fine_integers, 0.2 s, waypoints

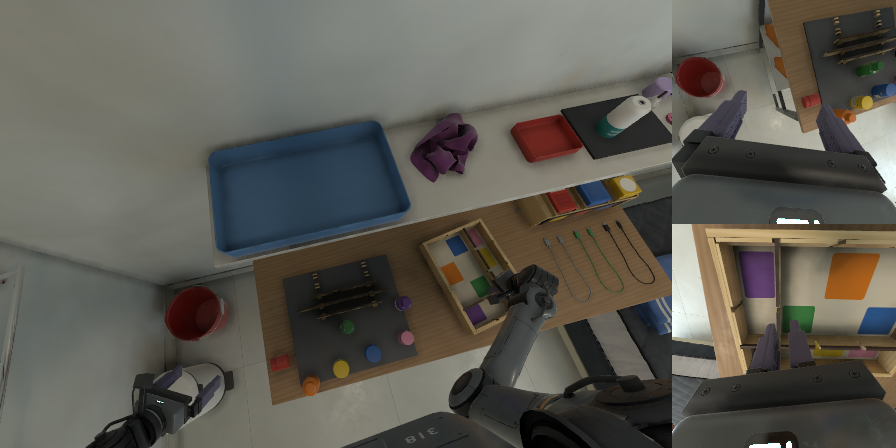R 176 -546 113, -1 -1 -100, 95 30 -1, 18. L 213 334 281, 38 -32 -87, -48 -87 12, 94. Base. Head -17 69. Camera 214 -17 1037, 35 -11 -93, -29 -96 0
17556,-54557,11307,-18542,-25308,222,1771,21279,33436,28070,27491,-6596,6766,9400,0,0,0,-2970,12000

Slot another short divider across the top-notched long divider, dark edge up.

19897,-46907,12307,-8664,-29997,903,2071,21266,33477,28094,27493,-6598,6769,9400,-11,-34,0,-2954,12000
